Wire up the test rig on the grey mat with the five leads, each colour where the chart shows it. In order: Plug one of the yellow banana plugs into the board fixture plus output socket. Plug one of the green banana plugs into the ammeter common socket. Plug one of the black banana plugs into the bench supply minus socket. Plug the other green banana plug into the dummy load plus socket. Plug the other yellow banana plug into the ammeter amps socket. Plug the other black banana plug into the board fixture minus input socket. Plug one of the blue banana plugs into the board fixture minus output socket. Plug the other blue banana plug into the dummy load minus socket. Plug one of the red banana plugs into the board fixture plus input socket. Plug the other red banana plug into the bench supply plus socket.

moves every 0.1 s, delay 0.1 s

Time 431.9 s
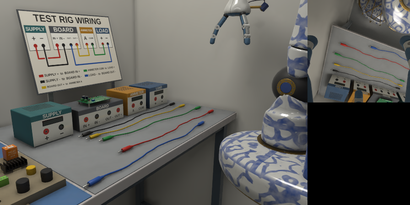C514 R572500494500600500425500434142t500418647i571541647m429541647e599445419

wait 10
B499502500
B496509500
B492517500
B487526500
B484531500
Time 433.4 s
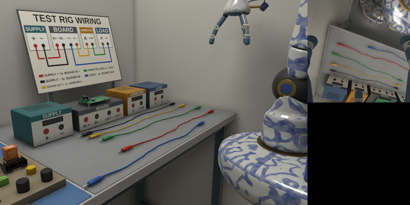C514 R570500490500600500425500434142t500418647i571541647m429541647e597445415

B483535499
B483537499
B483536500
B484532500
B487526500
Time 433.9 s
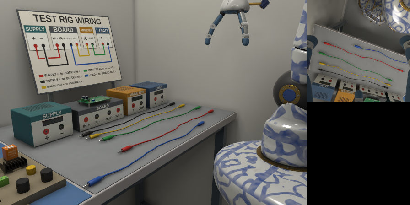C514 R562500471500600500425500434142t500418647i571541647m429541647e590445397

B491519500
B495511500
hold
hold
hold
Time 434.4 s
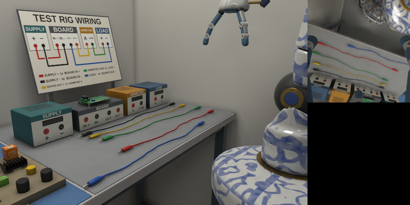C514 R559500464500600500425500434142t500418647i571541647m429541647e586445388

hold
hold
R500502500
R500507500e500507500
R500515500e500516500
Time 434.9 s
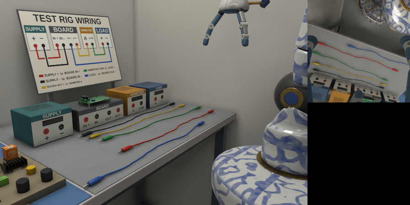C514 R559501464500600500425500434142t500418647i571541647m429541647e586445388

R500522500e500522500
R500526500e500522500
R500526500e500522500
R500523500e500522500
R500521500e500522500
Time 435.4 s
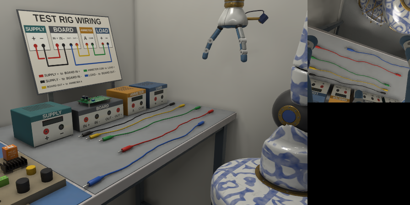C514 R559513464500600500425500434142t500418647i571541647m429541647e586455388

R500521500e500521500
R500521500e500521500
R500520500e500521500
R500518500e500521500
R500513500e500521500
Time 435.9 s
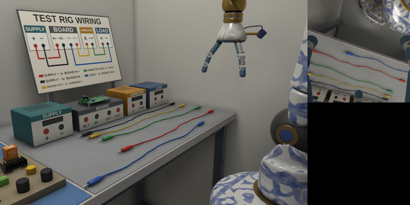C514 R559524464500600500425500434142t500418647i571541647m429541647e586466388

R500507500
R500502500
hold
hold
hold
R499501502499506500500t500503500i498499500m502499500
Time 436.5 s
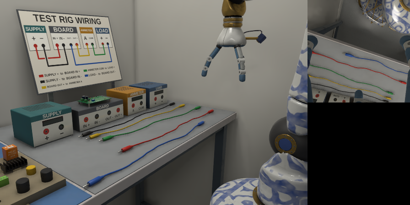C514 R559527464500600500425500434142t500418647i571541647m429541647e586472388

R498502505498514500500t500508500i493496500m507496500
R495503510496524500500t500512500i490494500m510494500
R493504515495532500500t500511500i491495500m509495500
R491506519495536501500t500508500i491495500m509495500
R490507522495537501500t500506500i491495500m509495500
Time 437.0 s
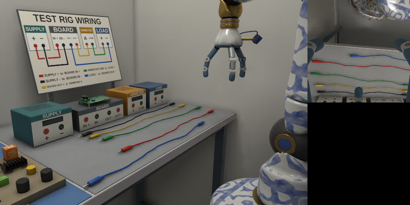C514 R557528467499600495408497461125t500430647i561535647m439535647e581471394

R489507523495538502500t500505500i491495500m509495500
R489508524495537503500t500505500i491495500m509495500
R489508523496537504500t500506500i491495500m509495500
R489507523497538504500t500507500i491494500m509495500
R489507523498538505500t500508500i490494500m510494500
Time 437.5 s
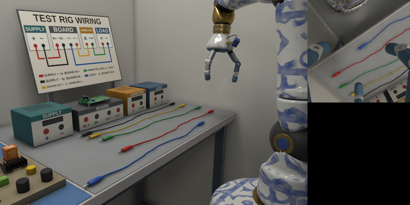C514 R551532479490599489404493528100t500439647i548528647m451528647e573473407

R489507523498537505500t500508500i490494497m510494497
R489507523499537505500t500508500i490494493m510494493
R489507523499537506500t500508499i490494488m510494488
R489507522500537506500t500509498i490494488m510494488
R489507523501538506500t500511493i490495492m510494492
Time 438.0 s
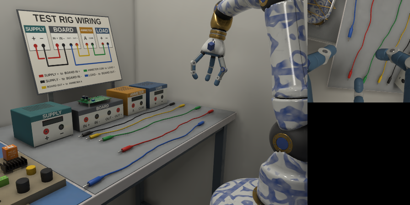C514 R545535492476597497444488582068t500451647i533519641m467519641e570474413

R489507522502537506500t500512490i490495496m510494496
R489507522503537505500t500513488i491495499m509495499
R488508522503538505500t500511492i495497500m505497500
R488508522504538505500t500508496i497498500m503498500
R489509522505537504500t500506499
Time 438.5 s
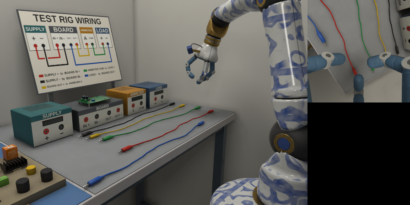C514 R539539504472594518509484598035t500469634i520512633m480511633e569474413

R489509522505537503500t500505500
R489511521505537502500t500505500
R489512521506537502500t500504499i499499499m501500499
R489512521507538501500t500505497i495497497m505497497
R489513520507538500500t500501499i498499499m502499499
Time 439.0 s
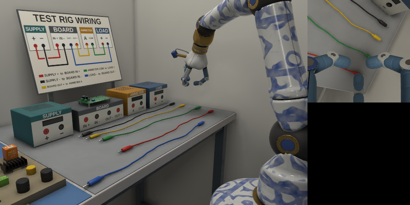C514 R534545517487591540570479569028t500477633i518511633m482510633e562476414

R489515520506537499500t500503498i495497497m505497497
R490516520506537499500t500499502i502501502m498502502
R491517519506537498500m497502502
R492518518506535497500
R493520518505528497500i502501501m498501501
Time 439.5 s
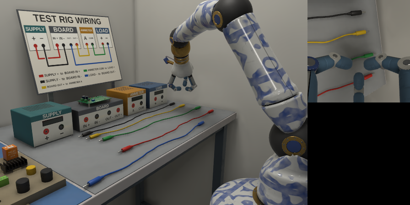C514 R530552527519586547597475507023t500480632i516509632m484510632e542485421

R494521516503519498500
R496521514502510499500
R496521513
R498518510
R499514508
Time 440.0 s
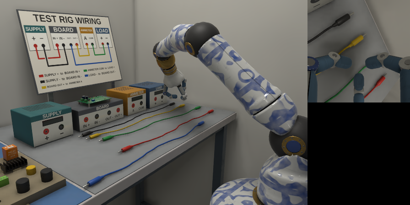C514 R527563536536583543593472476026t500479633i518510633m482511633e528500432

R498510505500500500500
R499507503
hold
hold
hold
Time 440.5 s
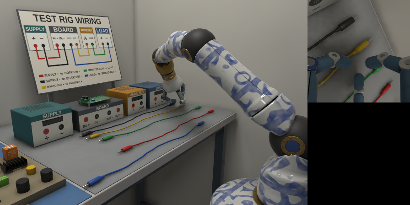C514 R527568538536583543593472476026t500479633i518510633m482511633e527503434

R500502503
R500505507
R501509511500501500500
R502512512
R503512510500501500500
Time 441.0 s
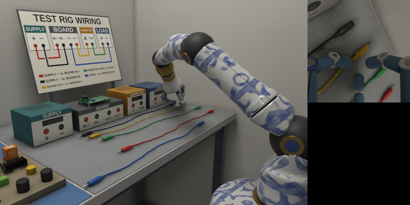C514 R527570541536583543593472475026t500479633i518510633m482511633e527506437

R503510507500501500500
R502507504
R502505503
hold
hold
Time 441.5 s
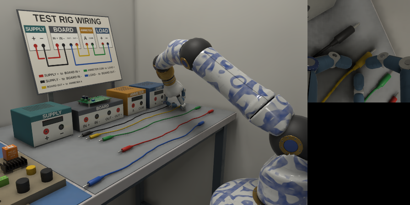C514 R528575544537583542592472474026t500479633i518510633m482511633e526510441

hold
R500501499500501500500t500506500i495497500m504497500
R501503499
R500504500m504497500
R500504500t500505500i495497500m505498500
R501504500500500500500i495497500m505498500
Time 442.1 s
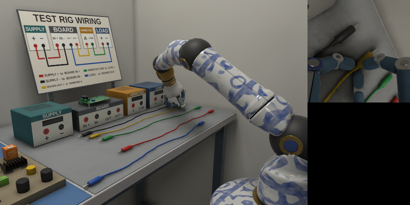C514 R528575544537583542592472474016t500485633i513508633m486508633e526510441

Rt500505500m504497500
Rt500505500i499500500m504497500
Rt500505500m504497500
Rt500505500m501500500
Rt500502498i496498498m503498497
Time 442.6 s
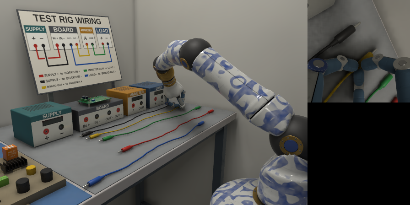C514 R528576544537583542592472474007t500491634i512506633m491506634e526510441

Rt500504497i493497497m506496496
Ri493496497
R501501500t500505497m506496496
R501496500t500505496i494497498m507495495
R499490499500499500500i494497497
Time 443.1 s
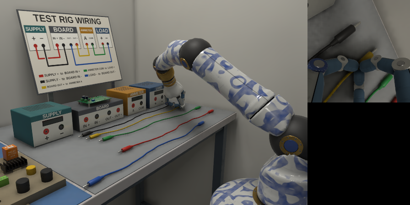C514 R528575544537583542592472474004t500491634i509505630m491506634e526510441

R495481494500495500500t500506496i495498498m508494494
R488476485500490500500t500507495i496497497m509493493
R479479474500483500500
R471485464500477500500i496497498
R467492459500474500500t500508495i495497497m509493492
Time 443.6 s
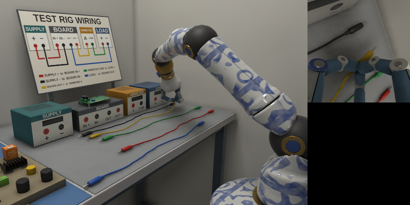C514 R521566537529583548596472491001t500491633i506503630m492507633e528501433

R466496458499473500500t500509494i494496496m510492491
R465498458499473500500t500510493i493496495m511491490
R466498458500473500500
R466498458500473500500
R466498459499473500500
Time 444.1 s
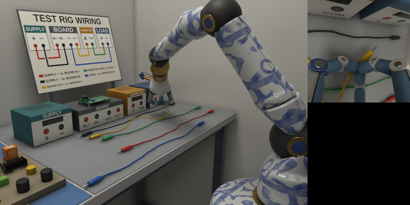C514 R503565515503583556588472538001t500492633i506504630m492507634e536486414

R466498459499473501500
R467498459499473501500
R467499459499473500500
R469499462499473500500
R473500469499473501500
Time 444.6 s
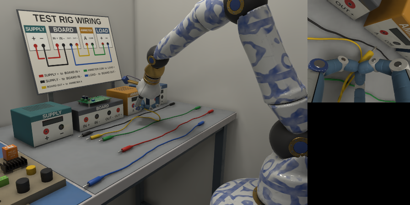C514 R484564493476583551560472575001t500492633i506504630m492507634e547479407

R478501477499474501500
R484504488499480500500
R490505496499486500500
Rt500508494i494496496m510492491
R499500500500498501500t500507495i496497497m508493493
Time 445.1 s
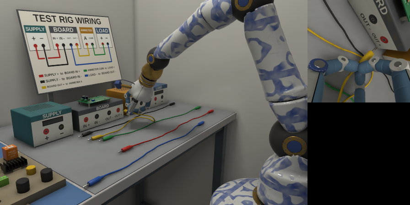C514 R474566485460583538529472591001t500492633i506504630m492507634e552477410

hold
hold
hold
hold
hold
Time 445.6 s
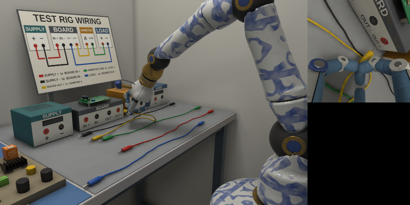C514 R474566485459583538529472592001t500492633i506504630m492507634e552477411

hold
hold
hold
hold
hold
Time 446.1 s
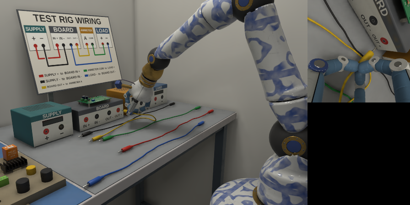C514 R474566485459583538529472592001t500492633i506504630m492507634e552477411

hold
hold
hold
R499501502500499501500
R497501505501498502500
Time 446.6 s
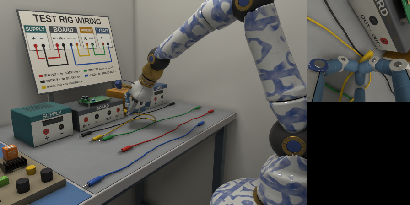C514 R474566485459583538529472592001t500492633i506504630m492507634e552477411

R495501507502498503500
R495501508503497503500
R496501507503497503500
R498501505
R499500502501499502500
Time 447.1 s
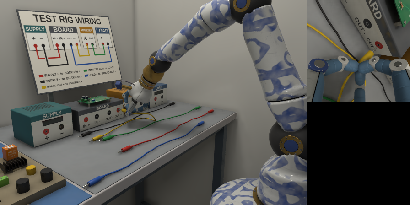C514 R472566488453579539526470592001t500492633i506504630m492507634e552478414

hold
hold
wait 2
R499501501
R498502502
R497502503
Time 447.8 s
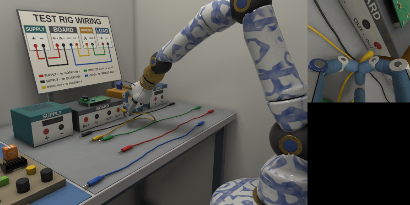C514 R472566489452578540526470592001t500492633i506504630m492507634e552478415

R498502503
R499503504
R499503504
R498503504
R498503504
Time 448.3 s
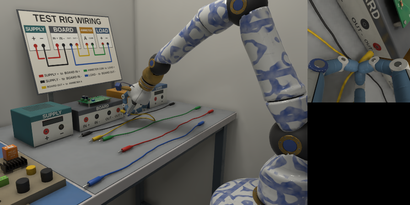C514 R471568491452578540526469592001t500492633i506504630m492507634e551479416

R498502503
R497500503
R495499503t500508495i495497497m510492492
R494499504t500509494i494496496m511491491
R493499505t500510493i493496495m512491490
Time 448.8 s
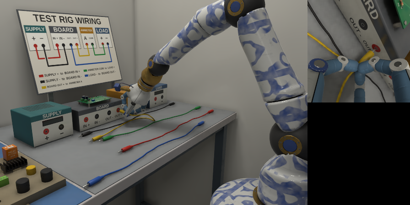C514 R470569492452579539526470592001t500492633i506503630m492507634e550480418

R492499506
R492500507
R492501507
R492501508
R491501509
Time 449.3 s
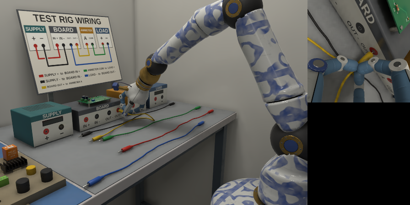C514 R468568492452579539525470592001t500490633i505503629m491506634e549481418

R490502509
R499502501
hold
R499502502
hold
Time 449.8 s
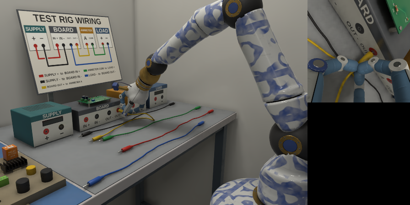C514 R468568492452578539526470592001t500491633i505503629m492506634e549481418

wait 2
R499501502
R500500502
hold
R498500503
R497500503
R496500504
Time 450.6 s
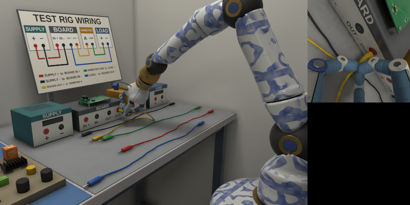C514 R468568492452578539526470592001t500491633i505503629m492506634e549481418

R495500505
R494500506
R494501507
R494501506
R494501507
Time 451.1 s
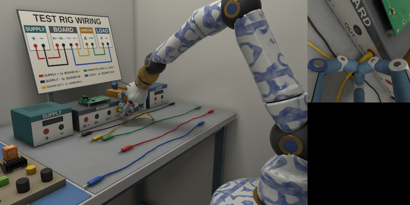C514 R467567493452579539525470592001t500491633i505503629m492506634e548481419

R494501507
R493501508
R492501508
R491502509
R490502509
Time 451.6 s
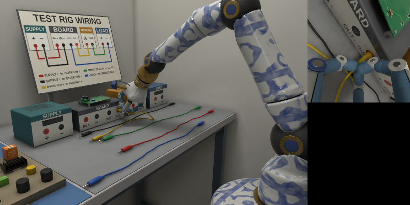C514 R467567494452579539525470592002t500489633i504502629m490505633e548482419

R489502510
R489503511
R488503511
R488502510
Ri499499501
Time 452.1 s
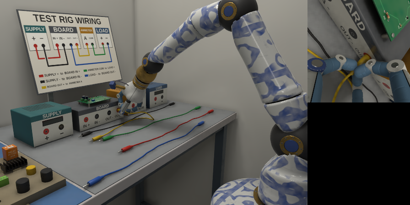C514 R465567495452579539526470592002t500488634i500501624m487504633e546482420

hold
hold
R496502504t500507496i500500501m510497496
R500502500t500500499i500501500m501500500
R500502500500500500500t500499500i501501500m499500500
R500501501t500498500i502501500
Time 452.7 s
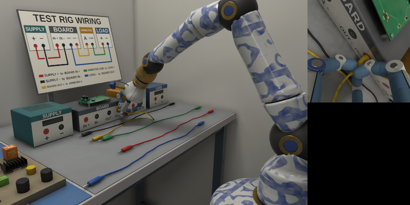C514 R465567495452578540526470592003t500487634i499500624m486505634e547482419

R501500500t500498500i503501500m498500500
R503498498t500497500i503502501m498501500
R505495498t500492499i511506504m494506499
R508492499500501500500t500492498i514508506m495506499
R518491505500504500500t500495498i513507506m498504499
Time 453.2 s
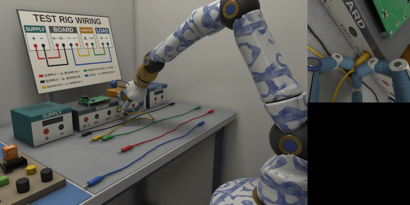C514 R467566494452579539526470592014t500481634i506504626m482507633e548481419

R529492511500509500500t500499499i509505505m500502500
R537495517499516499500t500501500m501501500
R539498520499522499500i503501502
R540499522499525499500i502501501m501500500
R541499522500526499500
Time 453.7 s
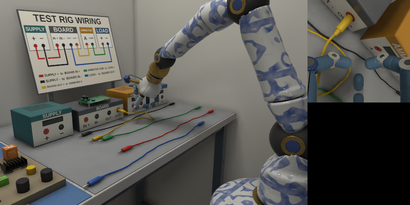C514 R484563502464579549549471582026t500478633i517510632m481511633e551479414

R540499523500527498500
R540500523499527498500
R540500523499526499500
R540499523500526499500
R540499523500527499500
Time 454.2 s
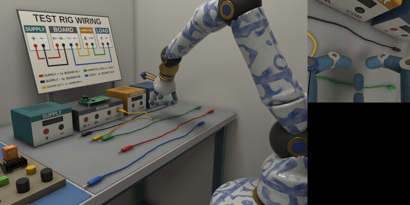C514 R506563513491581558580472552026t500479633i518511632m482510633e545480410

R540500523499526499500
R540500523499526500500
R540501523499526500500
R539502522499526499500
R537503521499526499500
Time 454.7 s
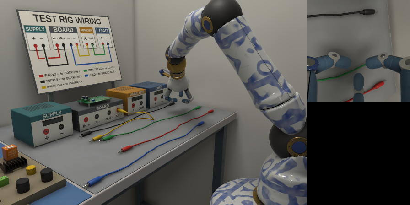C514 R528563525518582554596472510026t500479633i518511632m482510633e536486415

R530506518499526500500
R523508514500524500500
R514509510500519500500
R507508505500513500500
R503505502500507500500
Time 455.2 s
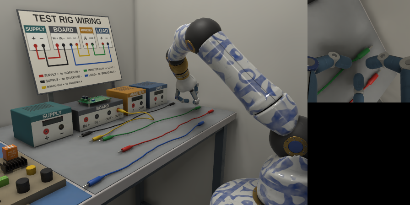C514 R541567532538583541592472472026t500479633i518511632m482510633e528497427

hold
hold
hold
R501503500
R503506501
R506511503
